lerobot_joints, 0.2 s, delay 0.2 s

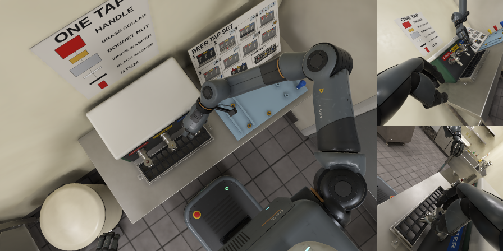R joints 84 60 -126 97 -17 28 70, 458 -112 984, 2 -1 -100, -14 99 -1, 32, tips 17 22 123, 26 71 125, 6 71 124, -13 40 65. L joints -40 41 9 93 -48 58 68, 330 371 976, 37 -39 -84, -61 59 -53, 22, tips 17 -27 123, 25 -66 124, 6 -66 125, -14 -66 121. Torso joints 842. Base. Camera 316 44 2107, 15 -13 -98, -65 -76 0
{"right_j1.pos": 84.1, "right_j2.pos": 59.7, "right_j3.pos": -126.1, "right_j4.pos": 97.2, "right_j5.pos": -17.5, "right_j6.pos": 27.7, "right_j7.pos": 70.1, "right_grip.pos": 34, "right_thumb_x.pos": 16.7, "right_thumb_y.pos": 22.1, "right_thumb_z.pos": 123.4, "right_index_x.pos": 25.7, "right_index_y.pos": 71.0, "right_index_z.pos": 124.8, "right_middle_x.pos": 5.6, "right_middle_y.pos": 70.8, "right_middle_z.pos": 124.4, "right_ring_x.pos": -13.1, "right_ring_y.pos": 40.1, "right_ring_z.pos": 64.9, "left_j1.pos": -39.8, "left_j2.pos": 41.2, "left_j3.pos": 8.9, "left_j4.pos": 92.7, "left_j5.pos": -48.2, "left_j6.pos": 57.8, "left_j7.pos": 68.5, "left_grip.pos": 23, "left_thumb_x.pos": 16.5, "left_thumb_y.pos": -27.4, "left_thumb_z.pos": 123.2, "left_index_x.pos": 25.2, "left_index_y.pos": -65.9, "left_index_z.pos": 124.5, "left_middle_x.pos": 5.6, "left_middle_y.pos": -65.8, "left_middle_z.pos": 124.9, "left_ring_x.pos": -14.3, "left_ring_y.pos": -66.2, "left_ring_z.pos": 121.0, "t1.pos": 842.1, "forward.pos": 0.0, "left.pos": 0.0, "turn_left.pos": 0.0}

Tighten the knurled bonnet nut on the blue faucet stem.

{"right_j1.pos": 86.8, "right_j2.pos": 44.6, "right_j3.pos": -126.3, "right_j4.pos": 78.2, "right_j5.pos": -26.1, "right_j6.pos": 60.0, "right_j7.pos": 46.0, "right_grip.pos": 22, "right_thumb_x.pos": 16.8, "right_thumb_y.pos": 25.2, "right_thumb_z.pos": 123.5, "right_index_x.pos": 24.7, "right_index_y.pos": 65.0, "right_index_z.pos": 124.8, "right_middle_x.pos": 5.6, "right_middle_y.pos": 65.7, "right_middle_z.pos": 124.4, "right_ring_x.pos": -13.1, "right_ring_y.pos": 39.9, "right_ring_z.pos": 66.6, "left_j1.pos": -39.9, "left_j2.pos": 41.2, "left_j3.pos": 8.9, "left_j4.pos": 92.7, "left_j5.pos": -48.2, "left_j6.pos": 57.9, "left_j7.pos": 68.5, "left_grip.pos": 23, "left_thumb_x.pos": 16.8, "left_thumb_y.pos": -26.8, "left_thumb_z.pos": 122.9, "left_index_x.pos": 24.8, "left_index_y.pos": -66.0, "left_index_z.pos": 124.4, "left_middle_x.pos": 5.6, "left_middle_y.pos": -65.6, "left_middle_z.pos": 124.7, "left_ring_x.pos": -14.0, "left_ring_y.pos": -65.9, "left_ring_z.pos": 121.0, "t1.pos": 841.7, "forward.pos": 0.0, "left.pos": 0.0, "turn_left.pos": 0.0}
